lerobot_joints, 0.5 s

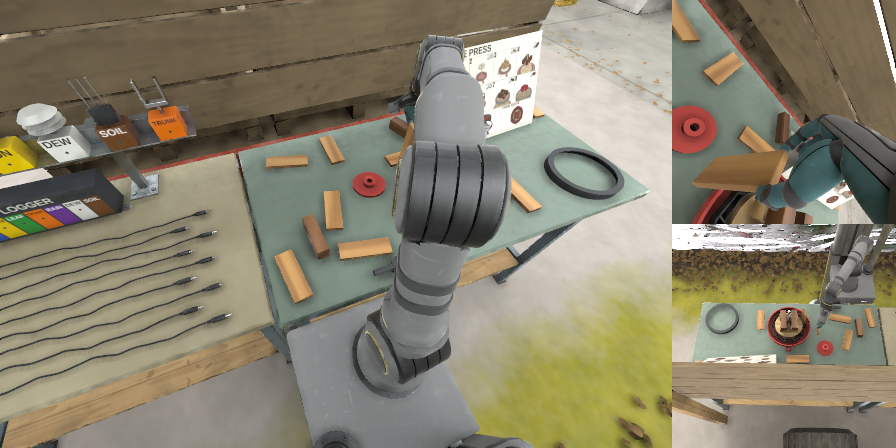R joints -5 8 -37 94 6 45 -26, 470 -233 237, -13 -21 -97, 97 -22 -8, 29, tips 13 10 104, 13 66 105, 5 38 53. Torso joints 477. Base. Camera 7 134 638, 54 -20 -82, -34 -94 0
{"j1.pos": -4.8, "j2.pos": 8.3, "j3.pos": -37.2, "j4.pos": 93.6, "j5.pos": 5.9, "j6.pos": 45.1, "j7.pos": -25.7, "grip.pos": 36, "thumb_x.pos": 12.9, "thumb_y.pos": 10.4, "thumb_z.pos": 104.4, "index_x.pos": 12.9, "index_y.pos": 66.1, "index_z.pos": 105.5, "middle_x.pos": 5.2, "middle_y.pos": 37.9, "middle_z.pos": 53.2, "t1.pos": 476.6, "forward.pos": 0.0, "left.pos": 0.0, "turn_left.pos": 0.0}

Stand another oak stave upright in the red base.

{"j1.pos": 5.6, "j2.pos": 16.4, "j3.pos": -38.2, "j4.pos": 85.8, "j5.pos": 13.6, "j6.pos": 47.7, "j7.pos": -35.3, "grip.pos": 18, "thumb_x.pos": 13.7, "thumb_y.pos": 21.8, "thumb_z.pos": 103.3, "index_x.pos": 13.8, "index_y.pos": 55.0, "index_z.pos": 104.2, "middle_x.pos": 5.2, "middle_y.pos": 37.9, "middle_z.pos": 53.1, "t1.pos": 476.6, "forward.pos": 0.0, "left.pos": -0.1, "turn_left.pos": 0.0}
